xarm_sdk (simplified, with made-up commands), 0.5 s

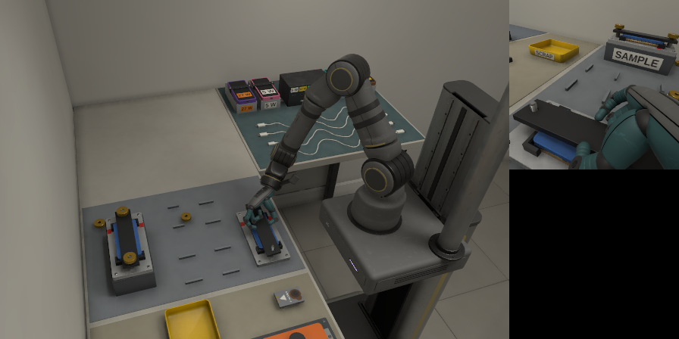R 350 -93 39, -3 61 -79, 100 2 -1, 22, tips 15 16 91, 14 63 92, 5 37 53. Base. Camera 691 717 988, -27 -72 -64, -95 32 4
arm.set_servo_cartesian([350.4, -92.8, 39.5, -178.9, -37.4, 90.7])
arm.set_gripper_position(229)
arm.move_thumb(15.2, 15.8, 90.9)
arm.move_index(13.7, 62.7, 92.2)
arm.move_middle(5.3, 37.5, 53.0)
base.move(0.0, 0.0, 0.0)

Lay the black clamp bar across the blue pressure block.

arm.set_servo_cartesian([349.9, -93.3, 32.1, -178.4, -37.6, 89.9])
arm.set_gripper_position(76)
arm.move_thumb(12.2, 20.8, 88.9)
arm.move_index(14.8, 54.7, 89.2)
arm.move_middle(5.4, 37.0, 53.2)
base.move(0.1, 0.1, 0.0)
